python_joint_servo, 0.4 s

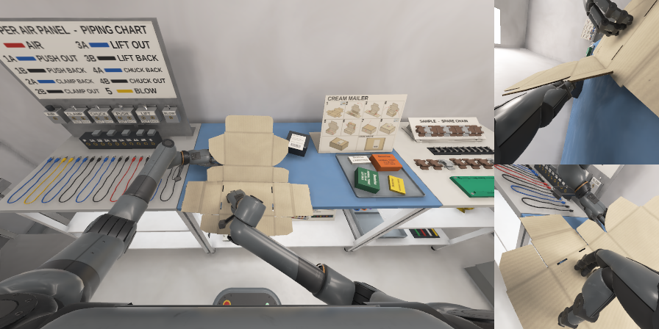R joints 7 15 -56 108 -9 -69 43, 434 48 884, 1 3 -100, 93 36 2, 82, tips 17 -3 123, 28 97 125, 6 94 124, -17 97 121. L joints 32 27 -12 60 98 -60 -111, 686 166 906, 55 -36 -76, 3 91 -41, 28, tips 59 -103 74, 33 -142 97, 6 -153 101, -22 -142 101. Torso joints 763. Base. Head 0 49. Camera 124 -1 1516, 66 0 -75, 0 -100 0
right.servo_j([0.123, 0.269, -0.982, 1.893, -0.163, -1.201, 0.746])
right.gripper.move(0.082)
right.move_thumb(0.017, -0.003, 0.123)
right.move_index(0.028, 0.097, 0.125)
right.move_middle(0.006, 0.094, 0.124)
right.move_ring(-0.017, 0.097, 0.121)
left.servo_j([0.564, 0.464, -0.214, 1.048, 1.705, -1.043, -1.946])
left.gripper.move(0.028)
left.move_thumb(0.059, -0.103, 0.074)
left.move_index(0.033, -0.142, 0.097)
left.move_middle(0.006, -0.153, 0.101)
left.move_ring(-0.022, -0.142, 0.101)
torso.move(0.763)
base.move(0.000, 0.000, 0.000)
head.move(-0.001, 0.849)

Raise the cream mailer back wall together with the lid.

right.servo_j([0.138, 0.258, -0.974, 1.850, -0.103, -1.210, 0.729])
right.gripper.move(0.090)
right.move_index(0.028, 0.096, 0.124)
right.move_middle(0.006, 0.111, 0.125)
right.move_ring(-0.018, 0.097, 0.121)
left.servo_j([0.479, 0.522, -0.307, 1.333, 1.629, -1.041, -1.802])
left.move_thumb(0.058, -0.104, 0.073)
left.move_index(0.033, -0.143, 0.095)
left.move_ring(-0.022, -0.144, 0.097)
torso.move(0.762)
head.move(-0.003, 0.849)
